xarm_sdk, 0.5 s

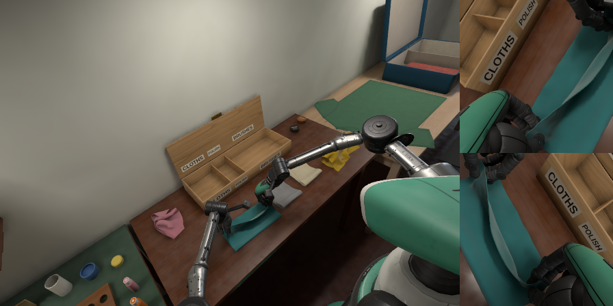R 546 -86 856, -25 -11 -96, 88 39 -27, 0, tips 15 45 122, 21 57 125, 5 56 124, -12 53 122, -27 55 109. L 568 119 852, -26 13 -96, -84 45 29, 0, tips 15 -46 121, 20 -56 125, 4 -55 124, -12 -52 122, -28 -54 109. Base. Camera 97 329 1692, 65 -40 -65, -62 -77 -15
right.set_servo_cartesian([546.4, -86.3, 855.8, -164.4, 0.0, 113.8])
right.set_gripper_position(0)
right.move_thumb(15.4, 45.3, 121.6)
right.move_index(21.4, 56.9, 124.7)
right.move_middle(4.6, 55.6, 123.8)
right.move_ring(-12.3, 53.2, 121.9)
right.move_little(-27.2, 54.8, 109.0)
left.set_servo_cartesian([567.7, 118.6, 852.2, 163.1, -0.2, -118.0])
left.set_gripper_position(0)
left.move_thumb(15.0, -46.0, 121.2)
left.move_index(20.5, -56.0, 124.8)
left.move_middle(3.7, -54.5, 123.8)
left.move_ring(-12.4, -52.5, 121.6)
left.move_little(-27.7, -54.3, 109.5)
base.move(0.0, 0.0, 0.0)

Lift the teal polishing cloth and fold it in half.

right.set_servo_cartesian([571.9, -86.6, 831.3, -159.2, 0.2, 111.9])
right.move_thumb(17.2, 56.8, 116.3)
right.move_index(20.5, 47.6, 120.7)
right.move_middle(4.7, 52.7, 122.5)
right.move_ring(-12.4, 53.8, 121.9)
right.move_little(-27.1, 54.8, 109.0)
left.set_servo_cartesian([593.1, 118.0, 826.6, 157.9, -0.3, -118.4])
left.move_thumb(17.2, -58.0, 115.7)
left.move_index(20.0, -45.9, 120.7)
left.move_middle(3.9, -51.9, 122.7)
left.move_ring(-12.4, -53.1, 121.6)
left.move_little(-27.5, -55.0, 109.5)
base.move(0.0, 0.1, 0.0)
